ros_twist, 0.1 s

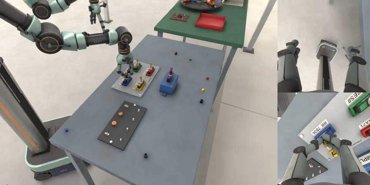R 570 -182 885, 0 0 -100, 99 12 0, 1, tips 0 -10 145, 12 5 145, -12 12 146. L 509 259 994, 0 0 -100, 31 -95 0, 126, tips 0 75 145, 12 -74 147, -12 -74 147. Base. Camera 382 -944 1512, 23 67 -70, 94 -33 0

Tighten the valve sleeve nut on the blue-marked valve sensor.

right_twist: {linear: {x: 0.002, y: 0.003, z: -0.001}, angular: {x: 0.01, y: 0.00, z: -1.30}}
right_gripper: {position: 0.000}
right_thumb: {thumb_x: 0.000, thumb_y: 0.000, thumb_z: 0.000}
right_index: {index_x: 0.000, index_y: 0.000, index_z: 0.000}
right_middle: {middle_x: 0.000, middle_y: 0.000, middle_z: 0.000}
left_twist: {linear: {x: 0.000, y: 0.000, z: 0.000}, angular: {x: 0.00, y: 0.00, z: 0.00}}
left_gripper: {position: 0.126}
left_thumb: {thumb_x: 0.000, thumb_y: 0.000, thumb_z: 0.000}
left_index: {index_x: 0.000, index_y: 0.000, index_z: 0.000}
left_middle: {middle_x: 0.000, middle_y: 0.000, middle_z: 0.000}
cmd_vel: {linear: {x: 0.000, y: 0.000}, angular: {z: 0.00}}
